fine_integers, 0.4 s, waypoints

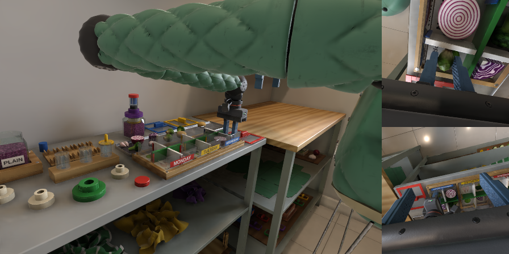R 411 -62 1109, 0 0 -100, 0 100 0, 110. L 573 -138 876, -1 1 -100, 100 2 -1, 25. Base. Camera 112 603 1164, 65 -71 -29, -72 -69 6
41059,-6166,110890,-2,-31395,7,11000,57274,-13849,87636,-21944,-22372,0,2540,0,0,0

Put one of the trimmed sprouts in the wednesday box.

41045,-6169,110896,3,-31397,2,11000,57311,-13820,87677,-21949,-22383,-15,3640,1,4,2
